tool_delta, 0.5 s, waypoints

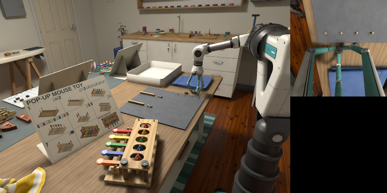R 344 586 1249, 1 100 0, -50 0 87, 21, tips 0 -17 199, 16 10 199, -13 7 199. Base. Camera 612, -2 44 90, 100 4 0

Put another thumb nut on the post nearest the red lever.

R613462447500500466485t500510497i487491495m513493495 B500500500
